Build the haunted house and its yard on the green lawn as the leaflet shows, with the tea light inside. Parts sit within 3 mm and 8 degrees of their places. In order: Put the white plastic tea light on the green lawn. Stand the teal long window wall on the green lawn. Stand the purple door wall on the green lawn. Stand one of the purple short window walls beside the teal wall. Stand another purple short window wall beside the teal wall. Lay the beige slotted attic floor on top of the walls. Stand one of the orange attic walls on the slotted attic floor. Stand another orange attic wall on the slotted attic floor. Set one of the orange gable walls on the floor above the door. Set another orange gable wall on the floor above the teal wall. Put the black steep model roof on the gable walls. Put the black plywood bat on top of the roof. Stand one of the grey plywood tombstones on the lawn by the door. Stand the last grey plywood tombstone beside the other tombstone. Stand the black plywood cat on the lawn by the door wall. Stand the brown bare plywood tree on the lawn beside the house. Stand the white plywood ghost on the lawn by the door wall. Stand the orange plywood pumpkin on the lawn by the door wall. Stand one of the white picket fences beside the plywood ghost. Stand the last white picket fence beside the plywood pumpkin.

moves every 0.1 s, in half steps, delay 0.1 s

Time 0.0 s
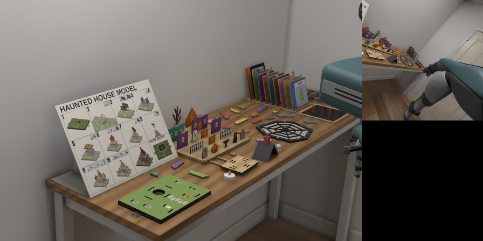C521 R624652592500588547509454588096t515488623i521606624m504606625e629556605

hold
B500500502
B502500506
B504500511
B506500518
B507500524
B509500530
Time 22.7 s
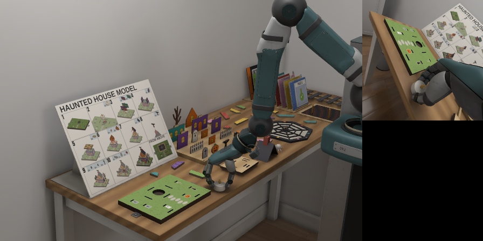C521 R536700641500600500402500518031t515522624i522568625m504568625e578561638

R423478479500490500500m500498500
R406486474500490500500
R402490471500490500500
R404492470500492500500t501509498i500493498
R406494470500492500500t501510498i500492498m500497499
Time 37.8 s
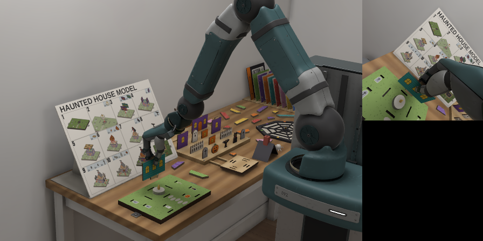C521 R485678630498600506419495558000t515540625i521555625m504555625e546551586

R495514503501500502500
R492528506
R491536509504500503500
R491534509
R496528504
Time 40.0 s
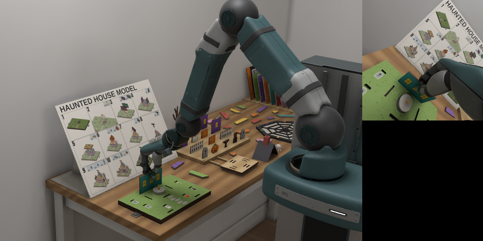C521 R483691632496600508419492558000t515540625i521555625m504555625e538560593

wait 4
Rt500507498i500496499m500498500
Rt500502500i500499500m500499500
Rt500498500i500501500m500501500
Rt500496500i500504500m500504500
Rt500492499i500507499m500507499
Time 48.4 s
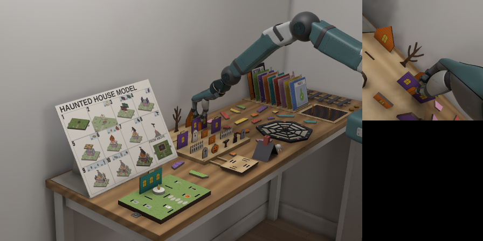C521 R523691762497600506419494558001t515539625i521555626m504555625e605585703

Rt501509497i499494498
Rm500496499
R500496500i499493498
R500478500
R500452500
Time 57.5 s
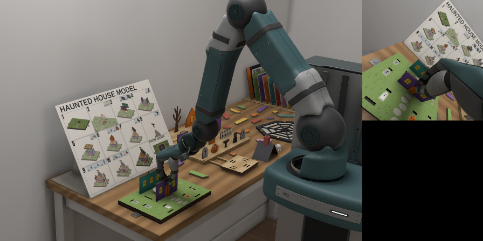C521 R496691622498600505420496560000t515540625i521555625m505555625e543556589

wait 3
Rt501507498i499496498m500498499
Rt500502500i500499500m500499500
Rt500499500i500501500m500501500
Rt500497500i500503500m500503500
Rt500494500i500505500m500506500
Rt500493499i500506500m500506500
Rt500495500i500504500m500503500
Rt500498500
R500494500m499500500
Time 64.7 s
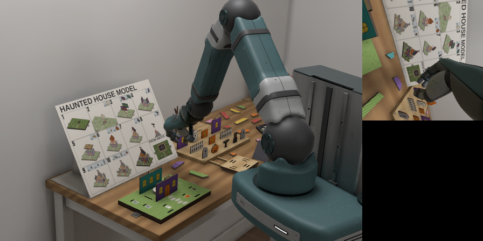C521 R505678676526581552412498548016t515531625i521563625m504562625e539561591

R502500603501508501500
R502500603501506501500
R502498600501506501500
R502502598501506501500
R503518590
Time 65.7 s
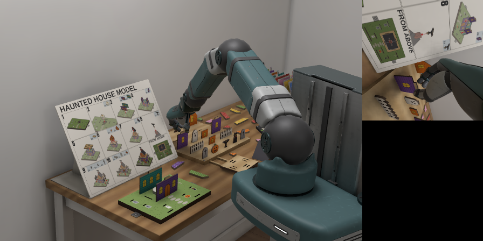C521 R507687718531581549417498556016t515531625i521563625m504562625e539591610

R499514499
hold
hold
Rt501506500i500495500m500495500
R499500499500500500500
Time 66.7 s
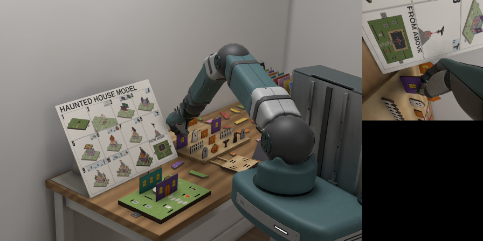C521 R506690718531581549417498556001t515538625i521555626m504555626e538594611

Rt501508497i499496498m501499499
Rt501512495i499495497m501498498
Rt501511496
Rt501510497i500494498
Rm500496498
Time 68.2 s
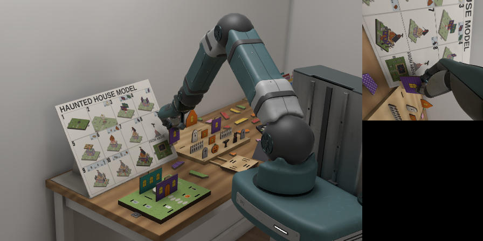C521 R499676694527581552412498548000t515540624i522555626m504555625e537571599

R467490395500488500500
R465490396497486500500
R464490395497486500500
R464490395499484499500
R465490394499484499500
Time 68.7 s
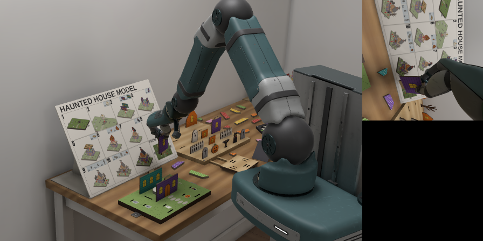C521 R490674667520581555407498537000t515540624i522555626m504555625e534559587

R467490395499484499500
R465490396500482500500
R464490395500482500500
R464490395500480500500
R464490395499480499500
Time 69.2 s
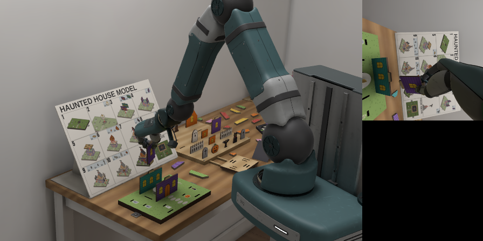C521 R481671641512581558402498522000t515540624i522555626m504555625e532551574

R467490398497480500500
R472492413499482501500
R476494431500486500500
R483496454499490499500
R489498471499494499500
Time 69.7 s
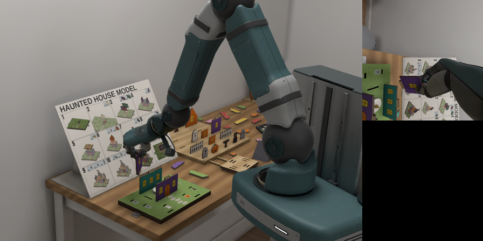C521 R474669619503581559400498507000t515540624i522555626m504555625e531546564

R492498485
R497500494
R499500499500500500500
hold
hold
B495500505
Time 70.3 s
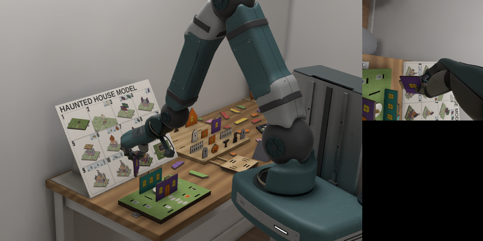C521 R473669616502581558400499505000t515540624i522555626m504555625e531545562

B485500514
B473499525
B462499535
B452498543
R499500499 B444498551
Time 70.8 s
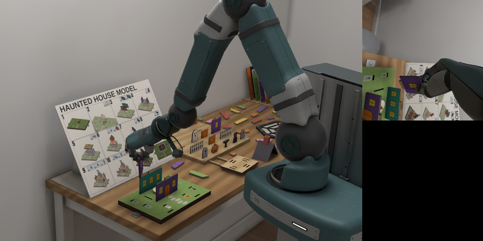C521 R477669615497581558400499497000t515540624i522555626m504555625e538545565

B438497557
B434496561
B430496565
B430496564
R500500500500500500500 B430496563
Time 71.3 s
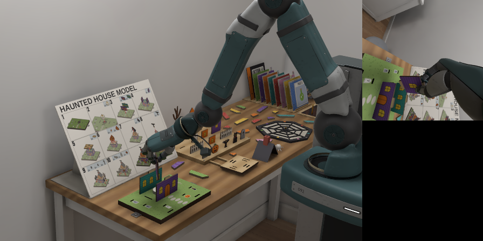C521 R490669613485581556403499476000t515540624i522555626m504555625e559545576

B433496562
B437496558
B444497551
B452498543
B462498534
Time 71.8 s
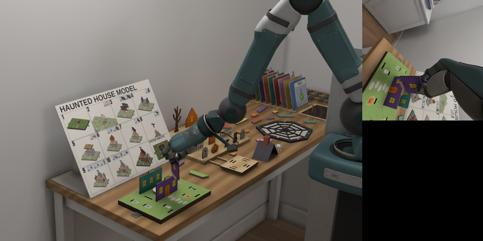C521 R503668613473581552410499456000t515540624i522555626m504555625e579545592

B472499526
B483499515
R499500502 B492499505
B493499499
Rt502509497i499493497m500497499 B485499495
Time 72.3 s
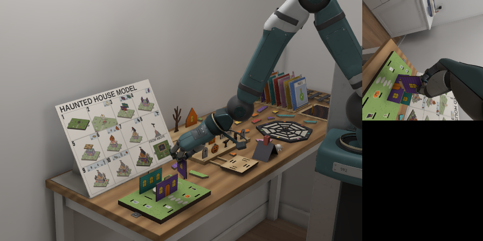C521 R506669615470581550413499451000t515540624i522555626m504555625e585545600

B474499491
B463500486
B454500480
B447501478
B441501477
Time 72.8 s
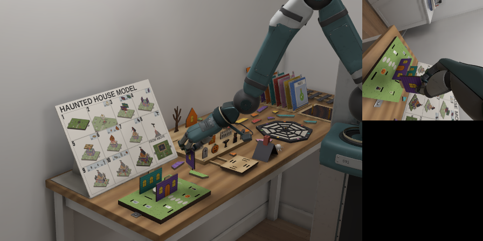C521 R514669634472581551411499453000t516540624i521555625m504555625e591545615

B435501475
B430502475
B428502472
B427502473
B428502475
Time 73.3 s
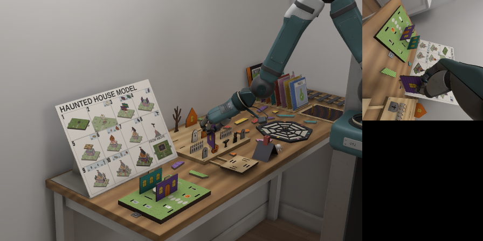C521 R532669676476581553408499461000t516540624i521555625m504555625e606545648

B430502475
B434502477
B439502479
B446502482
B454501485
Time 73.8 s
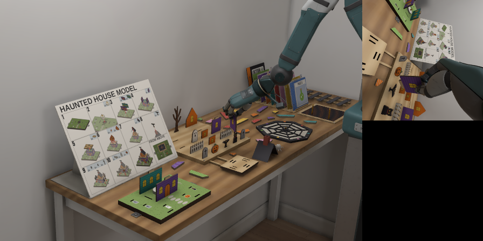C521 R553668715481581555405499469000t516540624i521554625m504555625e626545682

B462501489
B472501492
B482501494
hold
hold
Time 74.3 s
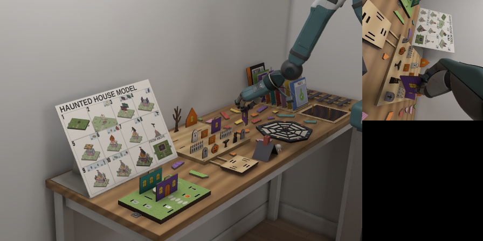C521 R564668731483581556404499472000t516540624i521554625m504555625e637545698

hold
R488500482500496500500 B499500499
R472500460498490501500
R454500436498484501500
R440502418498480501500
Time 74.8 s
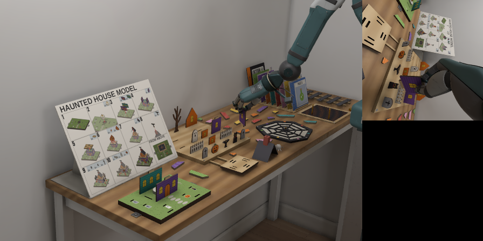C521 R560669726480582554405498468000t516540624i521554625m504555625e636546697

R436502410498480501500
R436500410497480499500
R435500408498480501500
R436500405498480501500
R435502405496482502500
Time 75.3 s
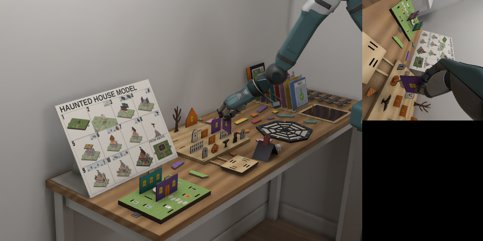C521 R544669704471582549412498452000t516540624i521554625m504555625e629549690

R436500407496484500500
R435500408497484499500
R436502407498484501500
R436502407498484501500
R436500405498486501500
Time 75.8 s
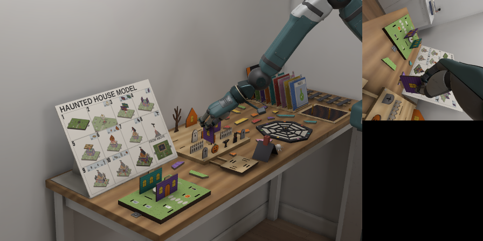C521 R527669681464583542420497440000t516540624i521554625m504555625e622554682

R435500408496486502500
R435502408496488502500
R436502407497488499500
R436500407497488499500
R436500407498490501500
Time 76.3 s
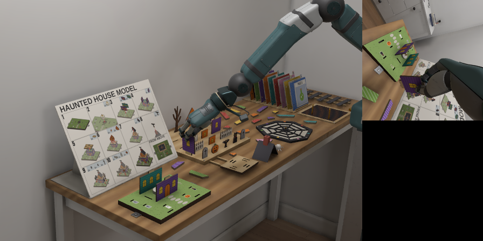C521 R510670658460584536428496431000t516540624i521554625m504555625e613563673

R437500409496490502500
R436500410498490501500
R435500408498490501500t500509497i500494498m500496498
R436502407498492501500
R438502411496492500500
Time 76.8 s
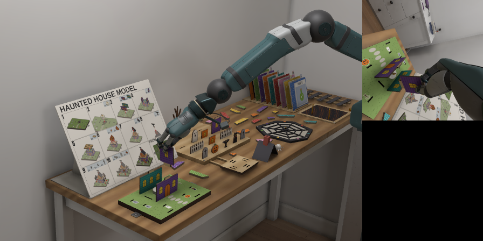C521 R493670635458585531434495425000t515540624i522555625m504555625e605577664

R448502424
R458504443498496501500
R477510465
R488516482499498503500
R495514491
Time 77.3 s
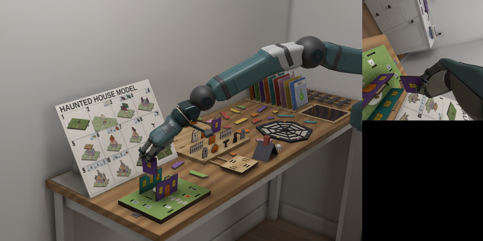C521 R482672620457586528437494422000t515540624i522555625m504555625e599596657

R498510496
hold
hold
hold
hold
R499506498499500498500
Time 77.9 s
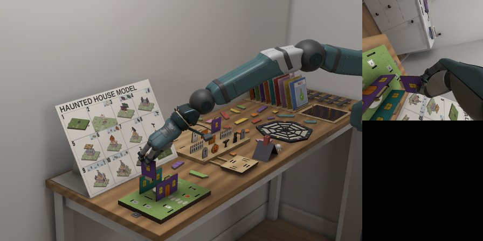C521 R482673620456585528437493422000t515540624i522555625m504555625e599598656

R499512498
R499516498
R500514500
R498508501500502500500
R496504505
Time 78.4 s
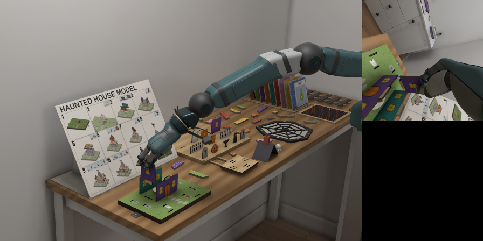C521 R481676619457586528437493422000t515540624i522555625m504555625e598601656

R496504505
R498508501500500500500
R504512498502496504500
R507514496506492508500
R507512496507490510500
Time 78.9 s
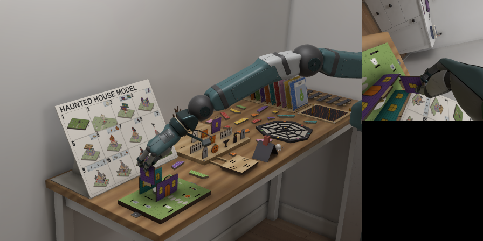C521 R481678620455585528438493422000t515540624i522555625m504555625e598602656

R506514494507490510500
R504520495506494506500
R503526496505496504500
R502528499
R502528499
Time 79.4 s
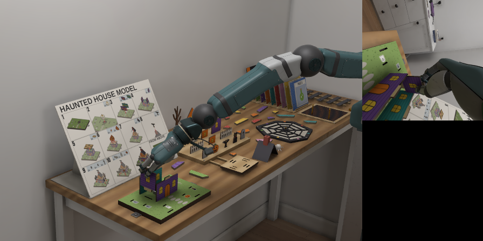C521 R482683619448580529444494418000t515540624i522555625m504555625e598602655

R502522499500500500500
R500512500
R500504500
R500502500
hold
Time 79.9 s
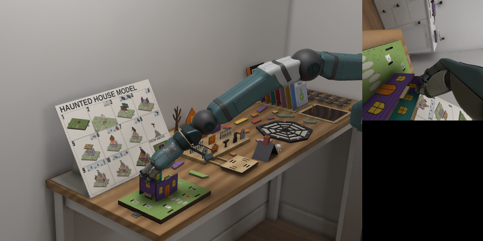C521 R482687619448580529444494418000t515540624i522555625m504555625e598605655

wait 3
R500502500
R501506502498502501500
R501510502
R500510500
R500510500
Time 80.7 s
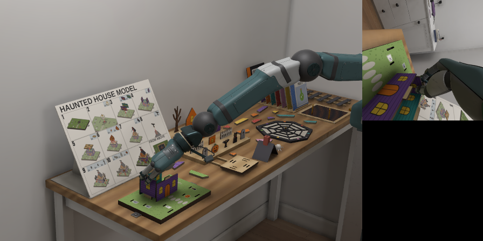C521 R482689619448580529443493418000t515540624i522555625m504555625e598606655

R500510500
R500510500t502509497i499494498
R500510500
hold
hold
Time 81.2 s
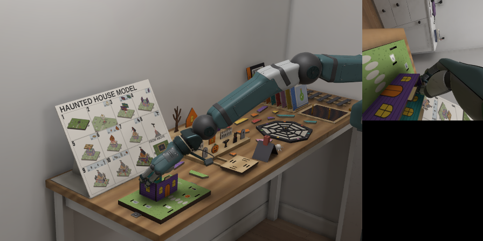C521 R482691619448580529443493418000t516540624i522555625m504555625e597608655

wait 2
Rt501505499i500497499m500498499
Rt500501500i500499500m500499500
Rt500498500i500502500m500502500
Rt500496500i500504500m500505500
R500502500t500493500i500507500m500507500
Rt500494500m500505500
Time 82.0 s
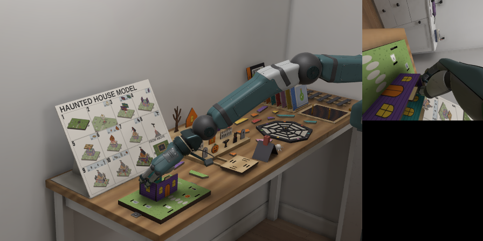C521 R482691619448580529443493418004t515538625i522557626m504557625e597608655

Ri499503500m500502500
hold
R500488500
R500468500
R501452502
